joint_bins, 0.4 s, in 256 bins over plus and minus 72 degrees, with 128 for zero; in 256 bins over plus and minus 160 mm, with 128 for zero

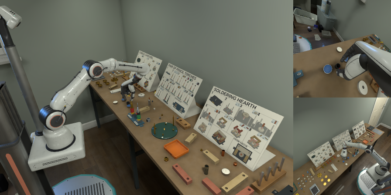R joints -25 51 61 -2 107 -148, 563 353 46, -8 -8 -99, -70 72 -1, 19, tips 21 38 177, 22 95 178, 8 62 105, -14 57 94, -31 56 84. Torso joints 457. Base. Camera 299 -1078 827, 25 84 -48, 95 -31 -7

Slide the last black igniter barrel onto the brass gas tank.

128 129 132 131 123 129 34 128 128 128 128 128 128 128 128 128 128 128 128 128 128 128 128 128 128 128
